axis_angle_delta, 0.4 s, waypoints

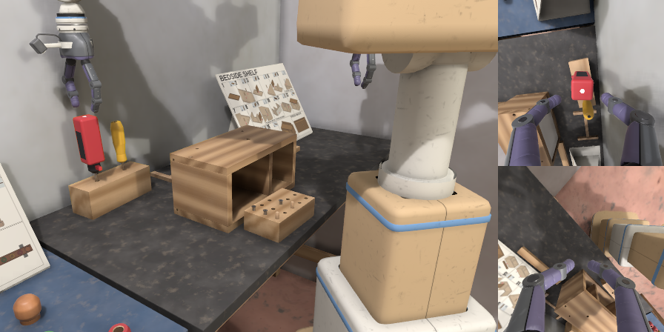R 382 -66 278, 0 0 -100, -100 -1 0, 20, tips 0 -18 146, 0 18 147. L 331 610 256, -1 -1 -100, 77 64 -1, 62, tips 0 40 146, 0 -39 147. Base. Camera -566 415 430, 92 -18 -36, -19 -98 0

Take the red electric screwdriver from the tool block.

right position: 0.0 0.0 0.0; gripper: 2.0; thumb: 0.0 0.0 0.0; index: 0.0 0.0 0.0
left position: 0.0 0.3 -11.4; rotation: 0.06 -0.04 -1.00 2.0; gripper: 6.3; thumb: 0.0 0.1 -0.1; index: 0.0 0.0 0.0
base: 0.0 0.0 0.0
